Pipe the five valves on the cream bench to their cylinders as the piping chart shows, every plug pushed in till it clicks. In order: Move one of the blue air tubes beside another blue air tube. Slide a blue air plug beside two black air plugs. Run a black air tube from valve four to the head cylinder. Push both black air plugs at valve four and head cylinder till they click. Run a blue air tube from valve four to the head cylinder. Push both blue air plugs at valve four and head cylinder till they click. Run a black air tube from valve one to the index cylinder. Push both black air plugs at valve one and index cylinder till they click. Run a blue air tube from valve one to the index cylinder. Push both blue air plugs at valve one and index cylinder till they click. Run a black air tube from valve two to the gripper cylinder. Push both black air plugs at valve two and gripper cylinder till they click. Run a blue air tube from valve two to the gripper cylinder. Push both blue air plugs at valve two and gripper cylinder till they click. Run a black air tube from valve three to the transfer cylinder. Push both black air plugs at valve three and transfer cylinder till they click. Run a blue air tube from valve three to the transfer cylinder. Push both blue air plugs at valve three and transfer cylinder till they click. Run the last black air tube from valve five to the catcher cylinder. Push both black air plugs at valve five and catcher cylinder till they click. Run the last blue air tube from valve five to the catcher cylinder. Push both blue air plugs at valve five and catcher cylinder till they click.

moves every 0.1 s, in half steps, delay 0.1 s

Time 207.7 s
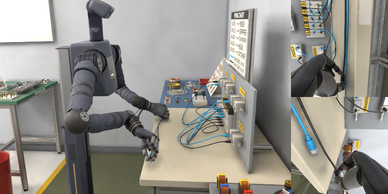C515 R499641524496564423599492489000t512536625i516559626m507545565r490542558l479541553e432590500 L524650677545563563416507554009t512471624i515437626m506456574r490460566l479461560e450613734

Lt512496499i500499500
L505512508t513505500i500490500
L505508508t513510500i500488500
L500508507t514511500
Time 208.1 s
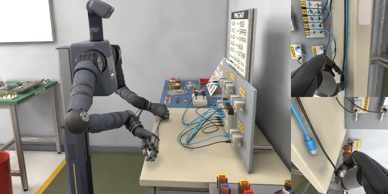C515 R499641524496564423599492489000t512536625i516559626m507545565r490542558l479541553e432590500 L524650677545563563416507554011t512471624i515435626m506456574r490460566l479461560e450613734

L496508507t513512500
Lt513513500
L492510505t513514501
L491510504t513515501
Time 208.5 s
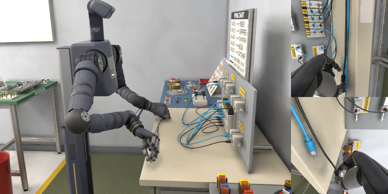C515 R499642524496564423599493489000t512536625i516559626m507545565r490542558l479541553e432590500 L524649678546563563416507554019t515474622i515425626m506456574r490460566l479461560e450612735

L489512503t513515502
L491512504t513516502
L491512504
L491506506t513515502
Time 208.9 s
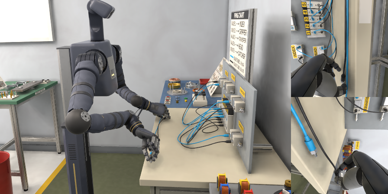C515 R499642524496564423599492489000t512536625i516559626m507545565r490542558l479541553e432590500 L524649678546563562416508554023t515479623i515425626m506456574r490460566l479461560e449612735

L492498505
L497486505t513513501
L500474504t511509500
L502476501t506504500
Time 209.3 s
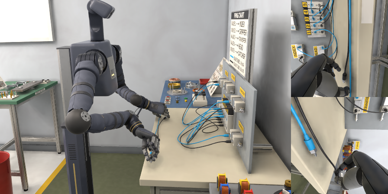C515 R499641525496564423599492489000t512536625i516559626m507545565r490542558l479541553e432590500 L523647678546563562416507554033t521489625i515425626m506456574r490460566l479461560e449612735

L501486498t495495500
L500496500t489490500
Lt490490499
Lt494493499
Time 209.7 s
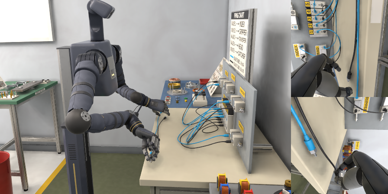C515 R499641525496564423599492489000t512536625i516559626m507545565r490542558l479541553e432590500 L523644678546564562416507554033t522488625i515425626m506456574r490460566l479461560e449612736

hold
Lt499499500
L502500501t499500500
hold
hold
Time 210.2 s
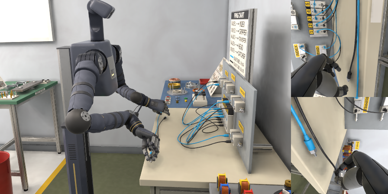C515 R499641525496564423599492489000t512536625i516559626m507545565r490542558l479541553e432590500 L523644678546564562416507554027t516482624i515425626m506456574r490460566l479461560e450611736

L500506500500496500500t500499500i500502500
L500512500500494500500t500490500i500511500
L501514498499492502500t500488500i500512500
L501514498499492502500t500497500i500504499
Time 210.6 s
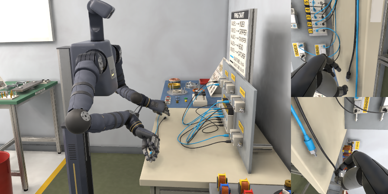C515 R499641525496564423599492489000t512536625i516559626m507545565r490542558l479541553e432590500 L523645679544564563415507552023t515480624i515428626m506456574r490460566l479461560e449612735

Ri501492498 L502514501500492500500t501493499i501508498m500500499r500500499l500500498
L502514501500492500500t500499500i500501500m500500501r500500501l500500499
L500514500500492500500t500495499i500506499m500500499r500500499
L500514500500494500500t500492498i501509498m500500497r500500497l500499498
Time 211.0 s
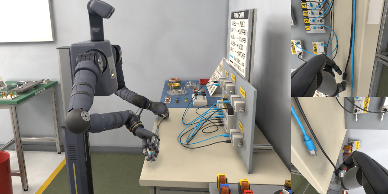C515 R499641525496564423599492489000t512537624i516559626m507545565r490542558l479541553e432590500 L523648679540564566412507547009t516471624i516438625m506456574r490460566l479461559e449615731

L501514498500494500500t500499500i500501500m500500501r500499500l500500501
L501514498500492500500t501496499i500502499m500501500r500499500l501500500
L500512500t503503502i499493502m500500502r500500502l500500502
Li498492502l500500501
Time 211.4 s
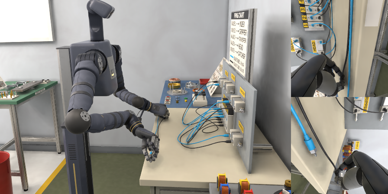C515 R499641525496564423599492489000t512537624i516559626m507545565r490542558l479541553e432590500 L523650678537564568409508542003t513467623i516443624m506457574r490459565l479461559e448617728

Lt504504502i499491503
Li499492502
Lt504498501i500500501
Lt504496500i501505500
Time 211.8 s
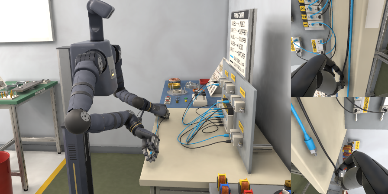C515 R499641525496564423599492489000t512537624i516559626m507545565r490542558l479541553e432590500 L523650678536563568409508541006t512467624i515437626m506456574r490460566l479461560e448617728

Lt503495500i501506500
Lt503494500i501508499
Lt503494500i501509499
Lt503500500
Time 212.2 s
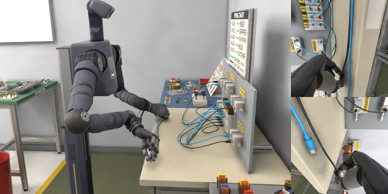C515 R499641525496564423599492489000t512537624i516559626m507545565r490542558l479541553e432590500 L523650678537563568409508541001t512464625i515439627m506456574r490460566l479461560e448617728

Lt503495498i501510497
Lt504489496i503514495m500500497r500500497l501500497
Lt504484495i503518493
L496502502m500500497r500500497
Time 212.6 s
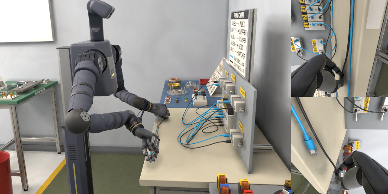C515 R499641524496564423599492489000t512537624i516559626m507545565r490542558l479541553e432590500 L524650678537563568409509541000t513462624i515440627m506456573r490460564l479461558e448617728

L496492500i503519493m500500497r500500497l501500497e508498502
L496478495m500500497
L497464493t502490497i502513496m500500497r500500497
L495464492t501494498i501509497m500500497r500500497l500500498
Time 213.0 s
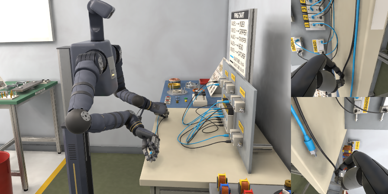C515 R499641525496564423599493489000t512537624i516559626m507545565r490542558l479541553e432590500 L523647678536564568409507541000t513463624i516441626m506456569r490460561l479461555e450617728

L497468493t501493498m500500497l500499498
L498482496m500500497r500499498
Li501508498
L500500500
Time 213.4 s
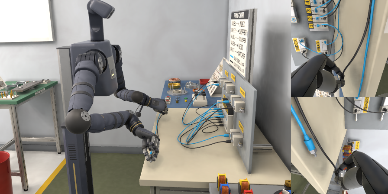C515 R499641525496564423599492489000t512537624i516559626m507545565r490542558l479541553e432590500 L522642676536564568409507541000t513464625i516442626m507456566r491460558l479460553e450618727

Lt502491497r499498500l500499500
R503500499 L503498499
R513494498 L513492498
R527486498 L528486496
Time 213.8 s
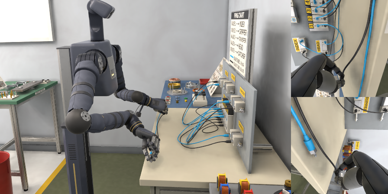C515 R499641525496564423599493489000t512537624i516559626m507545565r490542558l479541553e432590500 L523641676536564568409507541000t513464624i516441626m507456565r490458558l479459553e450618727

R544476497 L545476495
R556468492 L555468494
R564460492 L564460492e554502481
R567454494500498500500 L565456490
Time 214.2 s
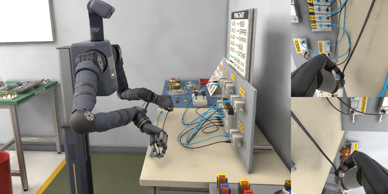C515 R509636523496564423599493489000t512537624i516559626m507545565r490542558l479541553e437591501 L533636675536564568409507541000t513464624i516441626m507456565r490458558l479459553e457619724

R564448506500492500500 L552448485500504500500t501492498m500500501
R558446524500486500500 L529442476500508500500
R552444546500478500500 L505436461500514500500
R546446566499470502500 L488434450500518500500
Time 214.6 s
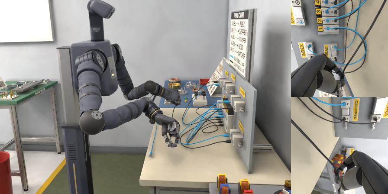C515 R524623528503564423600493498000t512537624i516559626m507545565r490542558l479541553e447592503 L542622669539564566412507546000t513464624i516441626m507456566r490458558l479459553e470619717

R543448576499466502500t502508498i501492498m500499501r500500501l500499500e551506517 L480436445500522500500
R542448577499466502500e554504519 L479438443502522501500e541500464
R542446577500468500500e555504522 L487440441502522501500e548496457
R543444576500466500500 L501442437502524501500
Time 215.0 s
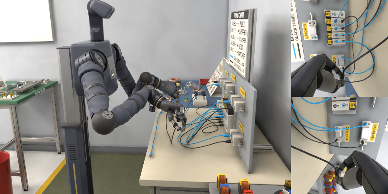C515 R533613542519564425598495520000t512537625i515559627m507544566r490542558l478541553e455593506 L538610658548564560419506558000t513464624i516441626m507456566r490458558l479459553e476620711

R545444572499466502500 L518446436501524503500
R545446572499466502500i502491497 L531450437501526503500
R548456574499466502500t502510497i502490497m499500499 L543456442500526500500
R555466576502466501500t502511496i502489496m499501498r499501499l500501499 L551460444500528500500t501491497i502509497
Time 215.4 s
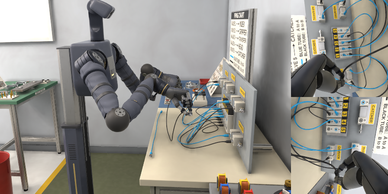C515 R544602558536563431590496543000t512537625i516559626m507544566r490542558l478540553e468593512 L543599644558564551431504572000t513464624i516441626m507456566r490458558l479459553e487617700

R560476579502466501500t502513496i501488496m500501498r499501498 L556464447500530500500t501490497i502510497m500500499r500500499
R561486580499464502500t502514495i501487495m500501498 L557466448502530501500t501488496i502512496m500499498l500500499
R561496580499464502500t502515495i502486495l500500499 L556470447501530503500t501487496i502513496r500499498
R562502578500464500500t503515495r500500499e539488528 L554472446499532502500t502486495i502514495m500499498
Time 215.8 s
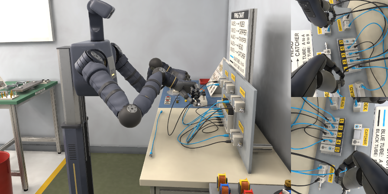C515 R557597576551563442576498565000t512537624i516558626m506545563r490543557l478541552e479592520 L555591632567564539448503585000t513463624i516442626m507455564r490458558l478459552e497611694

R564510575502464501500 L551476447500532500500l500499499
R565520570502462501500 L548480445500532500500t503486495
R563538562500462500500 L545484446500532500500i502514495e541456506
R559558545499462502500 L544488447499532502500e541452513
